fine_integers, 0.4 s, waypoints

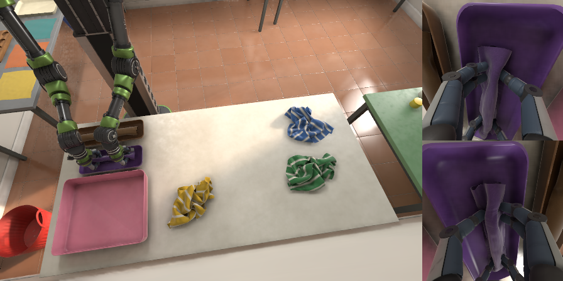R 532 -105 26, -26 0 -97, -97 1 26, 22, tips 0 -19 145, 12 20 147, -12 20 147. L 532 53 25, -26 0 -97, 97 0 -26, 14, tips 0 15 145, 12 -16 147, -12 -16 147. Base. Camera 1013 476 1057, -44 5 -90, 14 99 -1
53245,-10470,2601,20754,-20865,-2774,2241,0,-1925,14478,1151,2039,14673,-1152,2013,14674,53219,5251,2467,-20738,-20821,2708,1418,0,1540,14526,1152,-1580,14683,-1151,-1596,14695,0,0,0

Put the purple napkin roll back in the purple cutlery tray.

53822,-10425,2509,21225,-21345,-1953,4316,0,-3483,14578,1151,2552,14667,-1152,2657,14654,53758,5245,2383,-21183,-21275,1821,3054,0,2727,14549,1152,-2086,14670,-1152,-2187,14666,-8,-20,0
